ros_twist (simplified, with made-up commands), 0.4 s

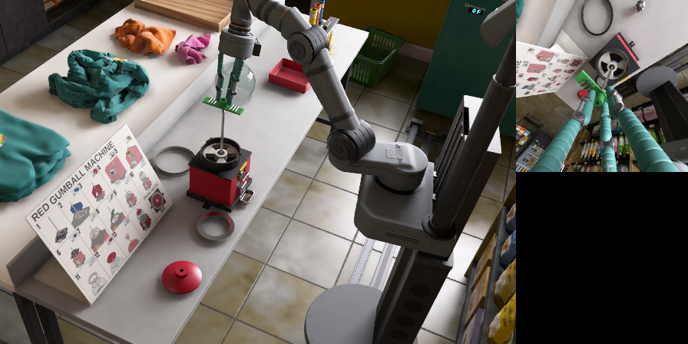R 608 -76 374, 6 32 -95, -14 -93 -33, 26. Base. Camera 240 1260 1362, 13 -72 -68, -96 -25 8

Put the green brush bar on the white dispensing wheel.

twist: {linear: {x: 0.001, y: -0.001, z: -0.021}, angular: {x: 0.00, y: 0.00, z: 0.00}}
gripper: {position: 0.018}
cmd_vel: {linear: {x: 0.000, y: 0.000}, angular: {z: 0.000}}
